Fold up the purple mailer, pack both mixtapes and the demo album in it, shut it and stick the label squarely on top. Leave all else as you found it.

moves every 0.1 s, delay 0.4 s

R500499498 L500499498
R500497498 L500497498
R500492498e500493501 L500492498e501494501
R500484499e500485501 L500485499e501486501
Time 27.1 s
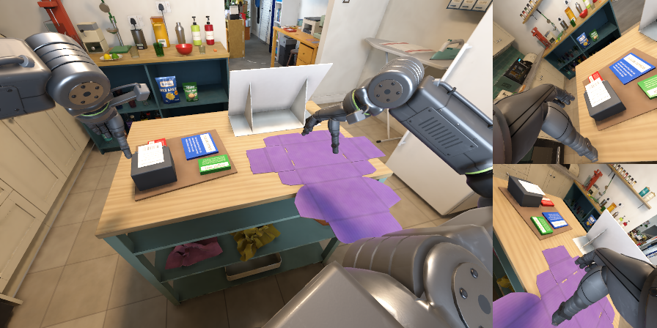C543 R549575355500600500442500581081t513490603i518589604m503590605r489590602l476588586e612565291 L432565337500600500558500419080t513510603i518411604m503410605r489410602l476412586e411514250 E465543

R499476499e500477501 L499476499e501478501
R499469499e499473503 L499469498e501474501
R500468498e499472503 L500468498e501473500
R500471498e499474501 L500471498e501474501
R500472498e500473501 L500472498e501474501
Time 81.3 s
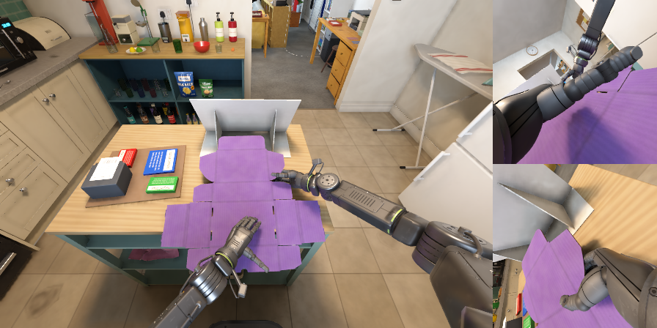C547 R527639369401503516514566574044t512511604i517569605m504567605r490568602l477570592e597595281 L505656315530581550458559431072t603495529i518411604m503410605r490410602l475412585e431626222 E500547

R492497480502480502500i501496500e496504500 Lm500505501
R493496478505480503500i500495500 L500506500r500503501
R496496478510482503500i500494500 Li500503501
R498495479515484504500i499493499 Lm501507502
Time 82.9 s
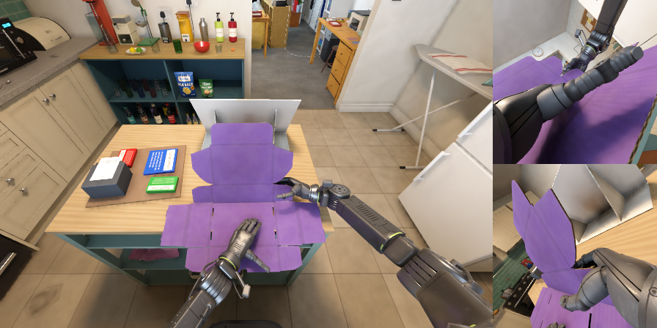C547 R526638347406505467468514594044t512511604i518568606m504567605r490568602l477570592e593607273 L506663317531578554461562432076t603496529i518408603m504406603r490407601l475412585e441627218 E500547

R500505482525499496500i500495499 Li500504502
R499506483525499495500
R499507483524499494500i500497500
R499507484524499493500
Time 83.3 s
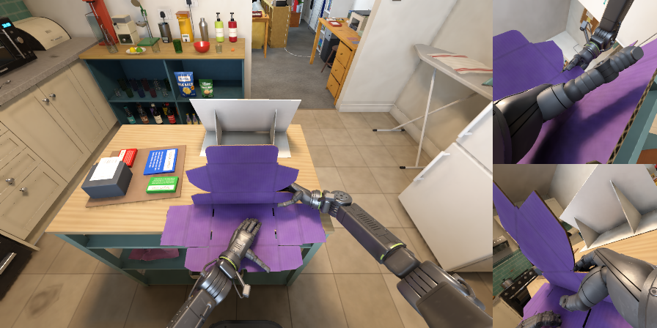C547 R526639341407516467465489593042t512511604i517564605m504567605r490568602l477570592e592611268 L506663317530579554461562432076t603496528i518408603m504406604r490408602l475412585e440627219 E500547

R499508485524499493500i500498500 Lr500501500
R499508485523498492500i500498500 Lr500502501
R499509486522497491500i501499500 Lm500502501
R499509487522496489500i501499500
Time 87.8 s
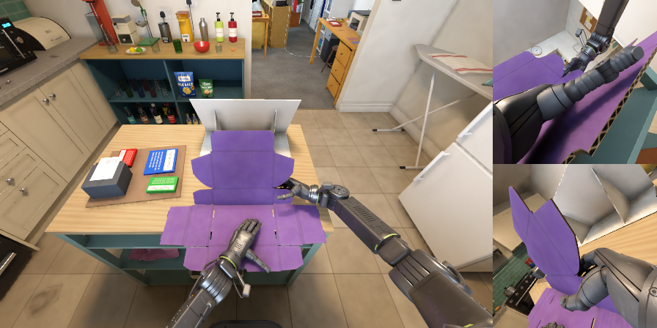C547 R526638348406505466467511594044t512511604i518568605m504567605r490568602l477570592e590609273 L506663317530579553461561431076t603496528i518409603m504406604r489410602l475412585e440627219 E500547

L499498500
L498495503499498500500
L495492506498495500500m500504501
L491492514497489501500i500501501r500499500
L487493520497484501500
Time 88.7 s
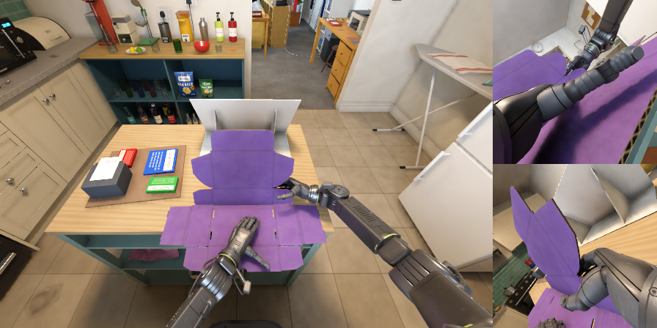C547 R526638348406505466467511594044t512511604i518568605m504567605r490568602l477570592e590609273 L505661319527580553464560428073t603496528i518411604m504409605r489411603l475412585e441628219 E500547

R499499506 L493499519e506502517
R499499507 L496498517e499503518
R499499507 L498499514e497503517
R498499507 L499499510e498502513
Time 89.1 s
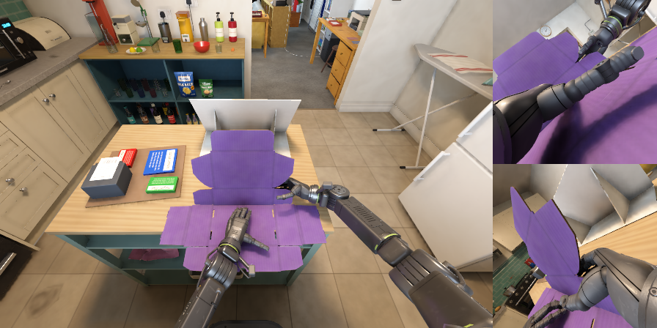C547 R526638348406505466467511594044t512511604i518568605m504567605r490568602l477570592e589609273 L499660327515583554479556419073t603496528i518411604m504410605r489410603l475412585e453628219 E500547

R499500505i500499500 L500499495e499500498
R499499504 L500499479
L500500460
L500500451e495491457
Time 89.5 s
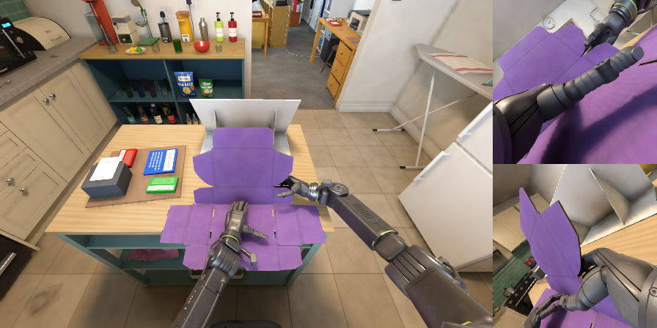C547 R526638350406505466467511594044t512511604i518568605m504567605r490568602l477570592e588608275 L498660333511584554484555418073t603496528i518411604m504410605r489410603l475412585e454629225 E500547

L500500455e490492465
L500500467e486494478
L499500482e490497489
R499500500 Le495499496
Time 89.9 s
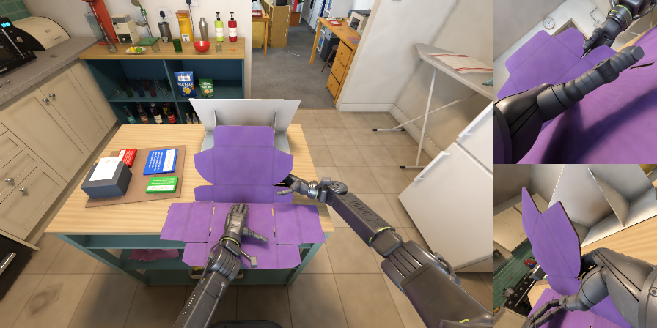C547 R526638352406505466467511594044t512511604i518567605m504567605r490568602l477570592e587608276 L498660329511584554484555418073t603496528i518411604m504410605r489410603l475412585e454628220 E500547

L499500497
hold
hold
hold
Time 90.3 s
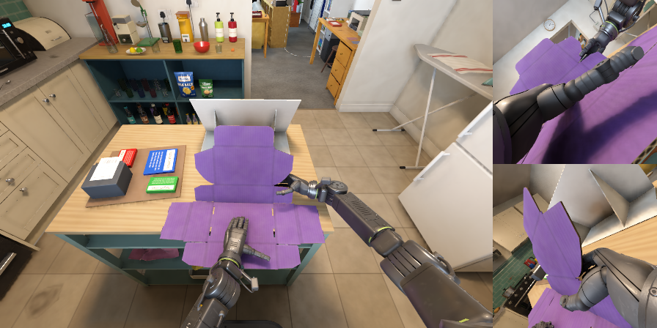C547 R526638352406505466467511594044t512511604i518567605m504567605r490568602l477570592e586608277 L498660317511584554484555418073t603496528i518411604m504410605r489410603l475412585e451626211 E500547

hold
hold
L498500499
hold
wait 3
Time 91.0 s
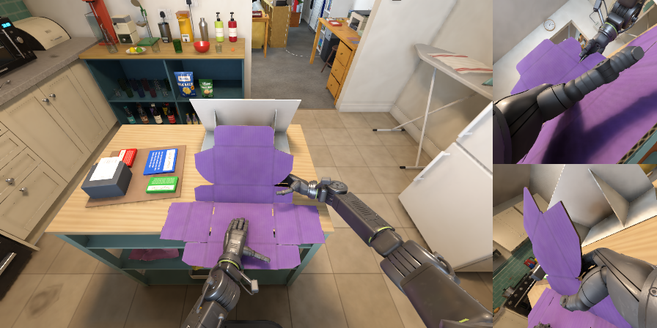C547 R526638352406505466467511594044t512511604i518567605m504567605r490568602l477570592e586608277 L498660316511584554484555418073t603496528i518411604m504410605r489410603l475412585e450626210 E500547

R499499499498501500500t501494500i500506500m500506500r500506500l500505500 L500498500e496501503
R498499500495502499500t501492500i500508500m500508500r500508500 L500495500e492501506
R497499500489504499500l500504499 L500489500e484502510
R496498501484506498500t500496500m500504501l500503499 L499485499500501501500e477503513
R496498501480507498500 L497484501498505502500
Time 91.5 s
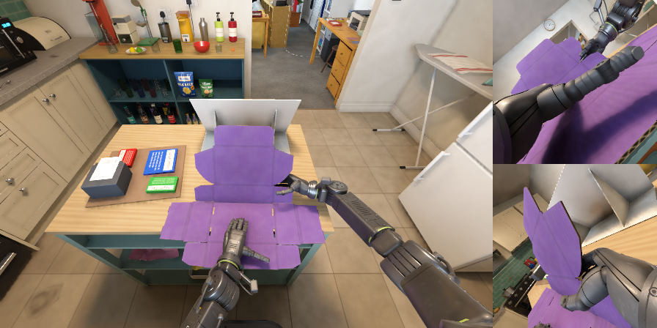C547 R526638352406505466467511594044t512511604i518567605m504567605r490568602l477570592e586608277 L498660316511584554484555418073t603496528i518411604m504410605r489410603l475412585e450626210 E500547

R496498502481507497500 L495486502496510504500
R497498501486505498500 L494489504495515505500
R498498500491503499500 L493492505493519507500
L492493505492521508500
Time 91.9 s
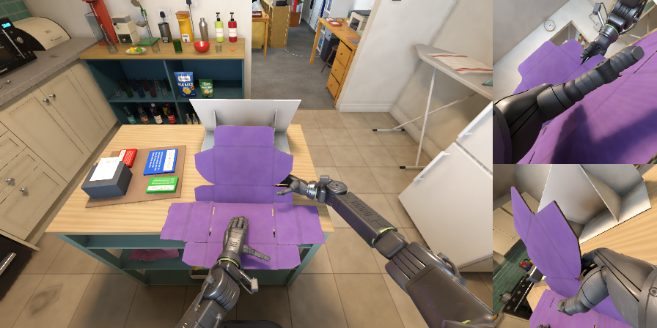C547 R525638353405502470472524593060t513503604i518575605m504576605r490576602l477575592e588607276 L498657316511584553483554418073t603496528i518411604m504410605r489410603l475412585e446626212 E500547

L492493506492523508500
L492494505492523508500
L492494506492523508500
L492494506492522508500
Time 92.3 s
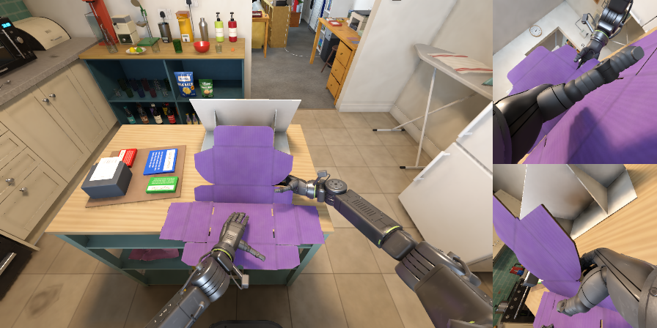C547 R524638353403500475477539589060t513503604i518575605m504576606r490576602l477577591e592606275 L497654317513587548470549419073t603496528i518411604m504410605r489410603l475412585e431627223 E500547

L492493506491522508500
L492493506491522508500
L491493506491523508500
L491493507492523508500
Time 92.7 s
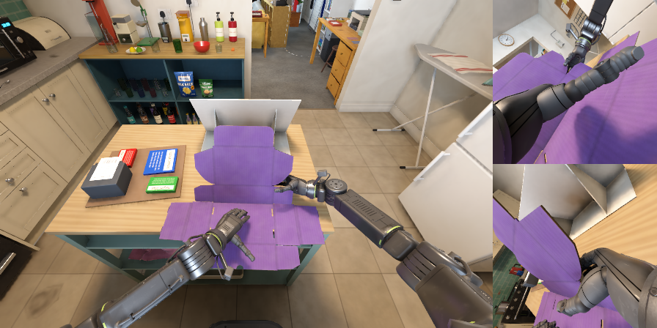C547 R524637353403499476477540589060t513503604i518575605m504576606r490576602l477577591e593605275 L494652319515593535442537427073t603496528i518411604m504410605r489410603l475412585e415621241 E500547

L492493507492522508500
L493493507492522508500
L494493506491522508500
L494493506491522508500
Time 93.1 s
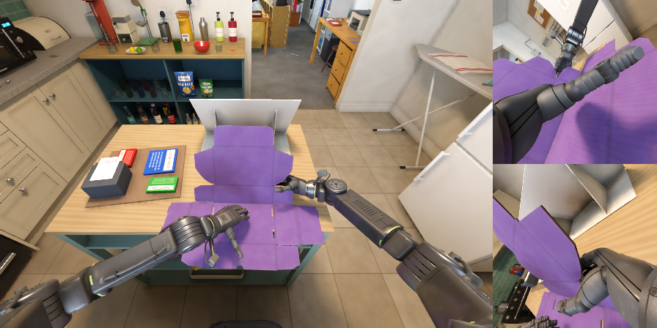C547 R524637353403499476477540589060t513503604i518575605m504576606r490576602l477577591e593605275 L492650321513597522422523442073t603496528i518411604m504410605r489410603l475412585e404611258 E500547

L494493506492522507500
L495493506493520506500
L497494505494516505500
L498496503496510504500
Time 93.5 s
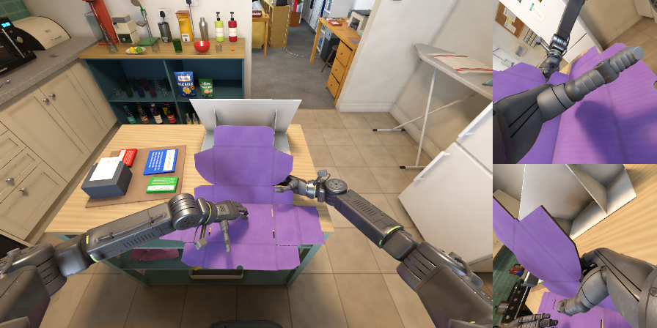C547 R525637353403499476477540589060t513503604i518575605m504576606r490576602l477577591e593605275 L489649322508599512410512459073t603496528i518411604m504410605r489410603l475412585e401600271 E500547

L499498501498505502500
hold
hold
hold
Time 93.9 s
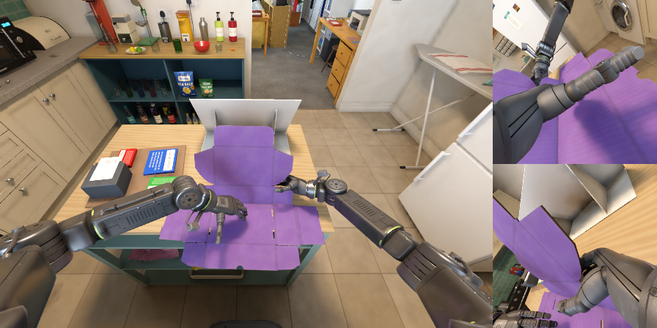C547 R525637353403499476477540589060t513503604i518575605m504576606r490576602l477577591e593605274 L487647324501600501402502482073t603496528i518411604m504410605r489410603l475412585e402593279 E500547

L500499500t497505514l501500501
L500499502t483514539
L500500505t461518557l501500500
L500500508t437514557
L500501510t424502540
